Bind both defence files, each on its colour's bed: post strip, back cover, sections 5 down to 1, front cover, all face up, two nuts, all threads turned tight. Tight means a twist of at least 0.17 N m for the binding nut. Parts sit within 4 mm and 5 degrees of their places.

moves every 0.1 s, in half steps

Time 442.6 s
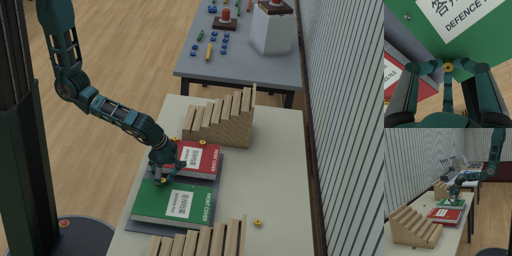C535 R494771559499600500407499463026t500478652i518510651m482510652e419694580

R502500499500390500500i502501500m498501500
R502500499502382499500t500498500i502501500m498501500
R501500497502378499500i502501500m498501500
R499500498501378502500i502501501m498501501
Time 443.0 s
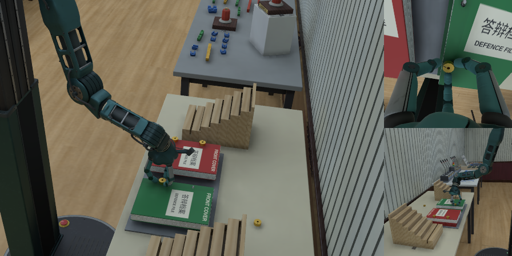C535 R494771559500600500466500406031t500476652i520512652m480512652e431692573

R499500498501378502500t500499500
R500500500501378502500
R501500502501376502500
R500498500501376502500
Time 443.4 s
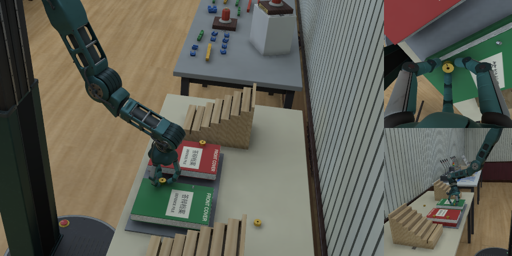C535 R494771559500600500552500415033t500475652i521512653m478512653e446686568

R500498500500378500500
R501500502500378500500
R501500502500378500500
R501498502500378500500
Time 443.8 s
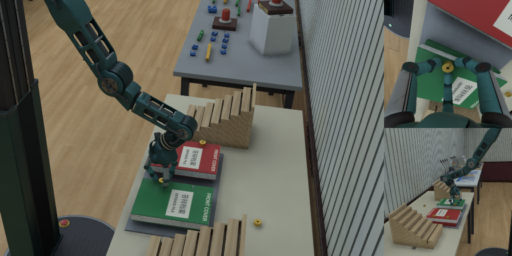C535 R494771559500600500599500486033t500475652i521512653m478512653e455681571

R501500502498378501500
R500500500498378501500
R498500501500378500500
R498500501500378500500
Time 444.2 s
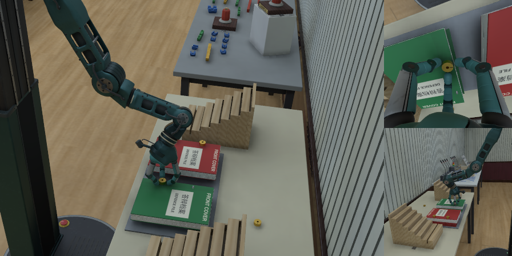C535 R494771559500600501573500568033t500475652i521512653m478512653e448686578

R498500501500378500500
R498500501500378500500
R498500501500378500500
R498500501499378498500
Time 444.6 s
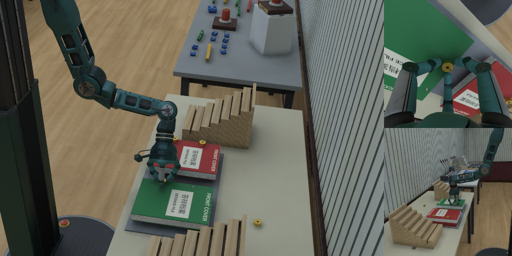C535 R494771559499600501493499600033t500475652i521512653m478512653e433692581

R498500501499380498500
R497502499500384500500
R499502498502396499500
R499502498501412497500
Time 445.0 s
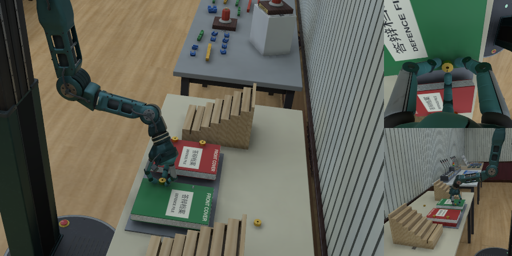C535 R494771559499600500424499565033t500475652i521512653m478512653e420694582

R500502500501420497500
R500502500499444498500
hold
R499500498500494500500
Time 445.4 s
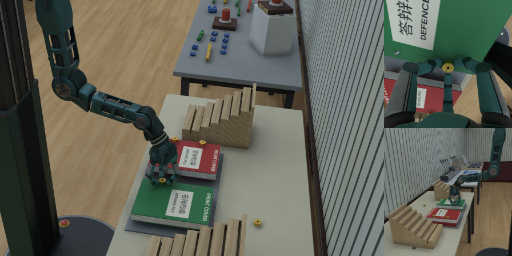C535 R494771559500600500407500538033t500475652i521512653m478512653e416694582

hold
hold
R500500500500508500500i499499500m501499500
R500500500500520500500t500504500i495497500m505497500
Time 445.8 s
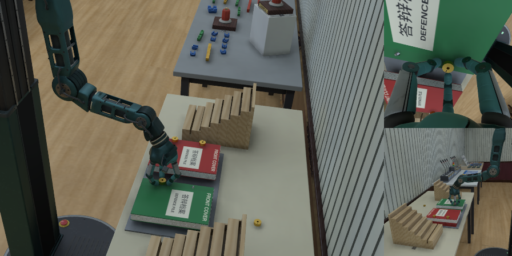C535 R494771559500600500409500541032t500475652i521512653m479512653e416694582

R498500501500538500500
R499500503500558500500t500504500
R501500502498578501500i497498499m503498499
R502500499498592501500t500508497i489494495m511494495
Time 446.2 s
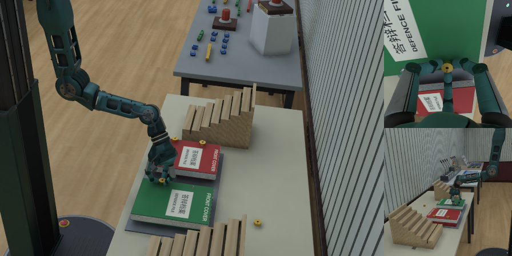C535 R493771559499600500436500577022t500479652i516509652m483510652e419694582

R502500499500602500500t500513494i483490491m517490491
R502500499500612500500i485492492m516491491
R502500499500620500500t500510495i488493493m514492492
R502500499500624500500t500509496i489494494m512493493
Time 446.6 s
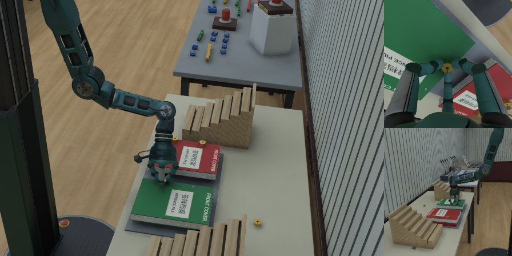C535 R494771560500600500513500599019t500481652i514508651m485509652e432692582

R500500500500624500500m512493494
R499498498501622502500
R499498498501622502500i490494495m511493494
R500500500501624502500
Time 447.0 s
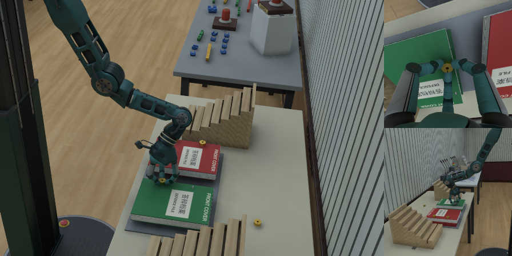C535 R494771559500600500585500553019t500481652i514508651m485509652e448686578

R500498500501624502500
R499498498500622500500
R497498499500622500500
R498498501500622500500
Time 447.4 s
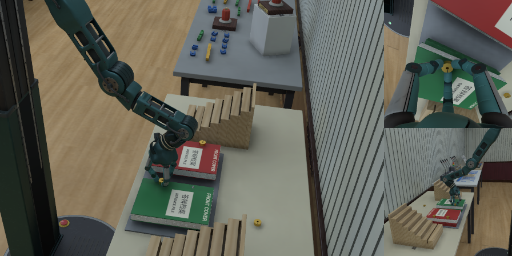C535 R494771559500600499594500467019t500481652i514508652m485509652e455681571

R498498501500622500500t500508497m511493494
R498500501500622500500
R498498501502622499500
R500498500501622497500i491495495m510493494
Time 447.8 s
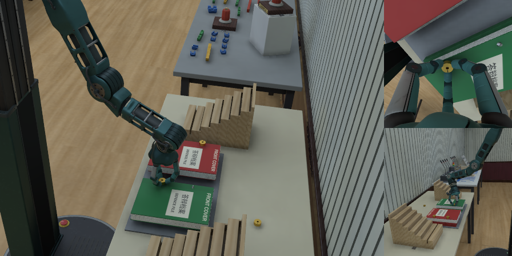C535 R494771559499600500535500406019t500481652i514508652m485509652e448685567

R501500502499622498500t500507497m510494495
R501500502497624499500i492495496m509494495
R501498502499624498500t500504498i496497498m506496497
R501498502499622498500t500505498i494497497m507495496
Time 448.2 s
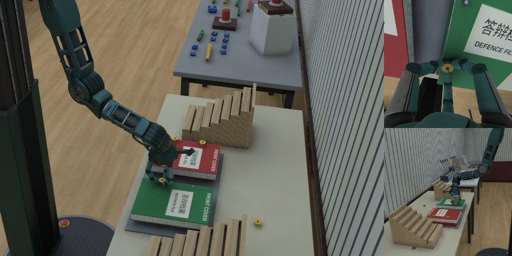C535 R494771559499600500449499414020t500481652i515509652m484509652e432691572

R500500500500620500500t500504498m507495496
R498500501500616500500t500505498i492495496m510494495
R501500502497608499500t500507497i490494495m512492494
R501500502497594499500m511493494
